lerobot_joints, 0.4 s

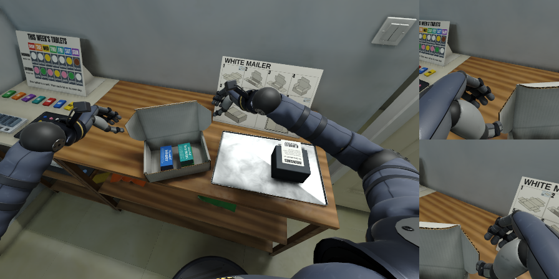R joints 43 49 -46 111 36 -54 77, 609 -163 213, 28 54 -80, 96 -24 17, 36, tips 15 22 124, 21 73 125, 4 73 125, -13 73 122, -28 75 109. L joints 34 43 -31 111 37 -58 65, 610 175 212, 27 -54 -79, -96 -23 -17, 36, tips 15 -21 125, 21 -73 126, 4 -73 126, -12 -73 122, -28 -75 110. Torso joints 728. Base. Head -14 50. Camera 125 -19 635, 62 -16 -77, -24 -97 0
{"right_j1.pos": 43.0, "right_j2.pos": 49.0, "right_j3.pos": -45.5, "right_j4.pos": 111.4, "right_j5.pos": 35.5, "right_j6.pos": -53.8, "right_j7.pos": 77.0, "right_grip.pos": 38, "right_thumb_x.pos": 14.5, "right_thumb_y.pos": 21.5, "right_thumb_z.pos": 124.3, "right_index_x.pos": 20.7, "right_index_y.pos": 72.9, "right_index_z.pos": 125.0, "right_middle_x.pos": 4.0, "right_middle_y.pos": 72.6, "right_middle_z.pos": 125.4, "right_ring_x.pos": -12.9, "right_ring_y.pos": 73.1, "right_ring_z.pos": 122.0, "right_little_x.pos": -27.7, "right_little_y.pos": 74.8, "right_little_z.pos": 109.4, "left_j1.pos": 33.7, "left_j2.pos": 43.1, "left_j3.pos": -31.1, "left_j4.pos": 110.8, "left_j5.pos": 37.0, "left_j6.pos": -58.0, "left_j7.pos": 65.2, "left_grip.pos": 38, "left_thumb_x.pos": 14.7, "left_thumb_y.pos": -21.3, "left_thumb_z.pos": 124.7, "left_index_x.pos": 21.3, "left_index_y.pos": -72.7, "left_index_z.pos": 125.7, "left_middle_x.pos": 4.4, "left_middle_y.pos": -72.6, "left_middle_z.pos": 125.9, "left_ring_x.pos": -12.5, "left_ring_y.pos": -73.1, "left_ring_z.pos": 121.7, "left_little_x.pos": -27.8, "left_little_y.pos": -75.0, "left_little_z.pos": 109.7, "t1.pos": 728.0, "forward.pos": 0.0, "left.pos": 0.0, "turn_left.pos": 0.0, "pan.pos": -14.1, "tilt.pos": 50.0}

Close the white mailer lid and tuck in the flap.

{"right_j1.pos": 51.1, "right_j2.pos": 50.8, "right_j3.pos": -51.2, "right_j4.pos": 103.3, "right_j5.pos": 51.8, "right_j6.pos": -45.7, "right_j7.pos": 50.8, "right_grip.pos": 48, "right_thumb_x.pos": 15.0, "right_thumb_y.pos": 15.9, "right_thumb_z.pos": 124.3, "right_index_x.pos": 20.7, "right_index_y.pos": 77.0, "right_index_z.pos": 125.1, "right_middle_x.pos": 3.9, "right_middle_y.pos": 77.2, "right_middle_z.pos": 125.4, "right_ring_x.pos": -12.9, "right_ring_y.pos": 77.7, "right_ring_z.pos": 122.0, "right_little_x.pos": -27.7, "right_little_y.pos": 80.1, "right_little_z.pos": 109.4, "left_j1.pos": 41.5, "left_j2.pos": 46.1, "left_j3.pos": -36.3, "left_j4.pos": 102.5, "left_j5.pos": 52.9, "left_j6.pos": -51.4, "left_j7.pos": 40.5, "left_grip.pos": 47, "left_thumb_x.pos": 14.6, "left_thumb_y.pos": -16.5, "left_thumb_z.pos": 124.7, "left_index_x.pos": 21.3, "left_index_y.pos": -76.5, "left_index_z.pos": 125.7, "left_middle_x.pos": 4.4, "left_middle_y.pos": -76.4, "left_middle_z.pos": 125.9, "left_ring_x.pos": -12.5, "left_ring_y.pos": -77.0, "left_ring_z.pos": 121.7, "left_little_x.pos": -27.9, "left_little_y.pos": -78.6, "left_little_z.pos": 109.7, "t1.pos": 728.0, "forward.pos": 0.0, "left.pos": 0.0, "turn_left.pos": 0.0, "pan.pos": -14.0, "tilt.pos": 50.0}
